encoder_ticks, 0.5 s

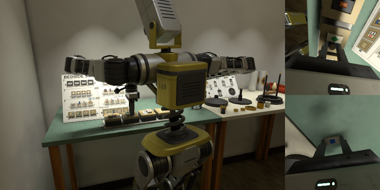R joints 104 101 -127 121 -105 72 -128, 269 -427 13, 0 0 -100, 48 88 0, 44. L joints 93 25 -106 126 83 -77 -1, 292 54 68, 1 0 -100, 98 -22 1, 28. Torso joints 424. Base. Camera -608 460 429, 85 -45 -26, -47 -88 -2
3231,3201,607,3430,854,2868,591,44,3102,2335,845,3484,2991,1172,2036,28,424,0,0,2048

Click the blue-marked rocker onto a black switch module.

3242,3222,660,3455,878,2929,582,33,3129,2343,876,3497,3035,1152,2032,27,424,0,0,2048
